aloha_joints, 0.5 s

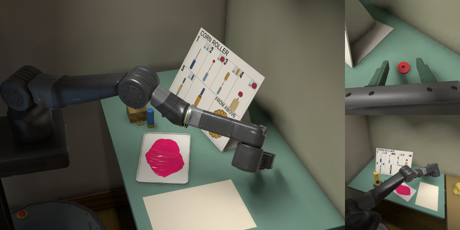R joints 35 83 13 54 83 87, 784 -331 62, 51 63 -59, 78 -63 0, 56. Torso joints 453. Base. Camera 215 -1463 1125, 19 79 -59, 97 -24 0
[0.606, 1.448, 0.224, 0.943, 1.451, 1.526, 0.51, 0.453, 0.000, 0.000, 0.000]

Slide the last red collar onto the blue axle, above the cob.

[0.602, 1.470, 0.213, 0.952, 1.444, 1.523, 0.51, 0.453, 0.000, 0.000, 0.000]
